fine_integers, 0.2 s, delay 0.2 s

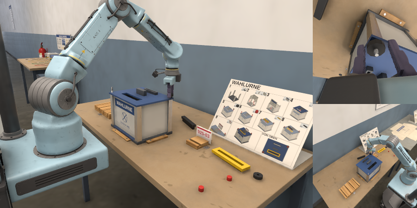R 607 67 1012, 0 -1 -100, -81 -59 0, 40. Camera -97 -738 1297, 58 76 -31, 80 -60 1
60744,6708,101183,27962,-14235,84,4014

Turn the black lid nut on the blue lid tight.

59158,7527,101158,31406,307,100,4014
